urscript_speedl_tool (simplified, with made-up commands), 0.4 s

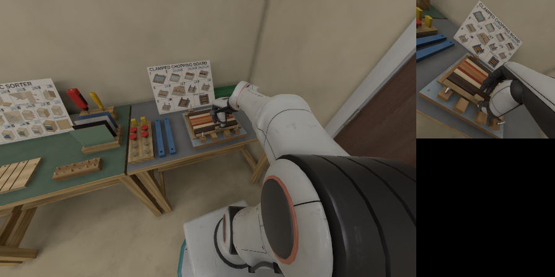R 59 488 571, -1 99 11, -33 -11 94, 29, tips 21 41 176, 34 92 178, 9 91 177, -14 57 92, -31 57 82. Base. Head -19 47. Camera 595, 0 73 68, 100 0 0

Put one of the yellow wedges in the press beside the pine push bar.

speedl(in_tool([0.000, 0.000, -0.006, 0.00, 0.00, 0.00]), a=5)
rq_move(201)
set_thumb([0.000, -0.003, 0.002])
set_index([0.000, 0.004, 0.001])
set_middle([0.000, 0.000, 0.000])
set_ring([0.000, 0.000, 0.000])
set_little([0.002, -0.002, 0.004])
set_base([0.000, 0.000, 0.000])
set_head([0.00, 0.00])
